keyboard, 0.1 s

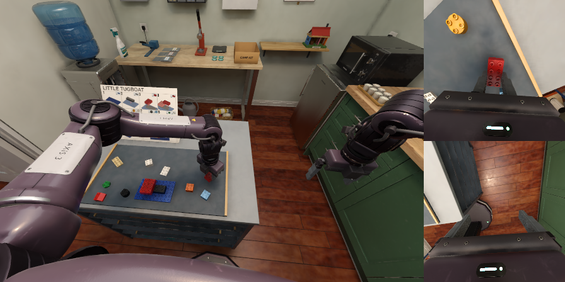R 389 464 246, 0 100 0, 99 0 -16, 110. L -8 617 344, 0 100 0, 74 0 -67, 30. Base. Camera 669, 0 75 67, 100 0 0

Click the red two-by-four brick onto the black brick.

L> a21 r7 s6 e5 x30
